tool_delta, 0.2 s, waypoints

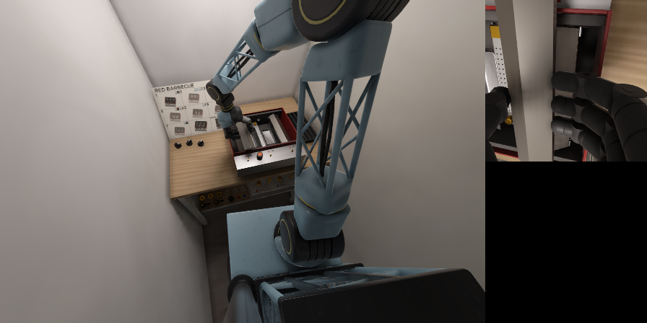R -34 637 578, 18 98 4, -95 18 -25, 50, tips 0 -80 174, 30 -7 161, 0 -7 162, -30 -7 162. Base. Camera 795, 0 84 54, 100 0 0

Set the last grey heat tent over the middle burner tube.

R480442511501500501485t500525503i500492494m500491493r500491493 B500500500
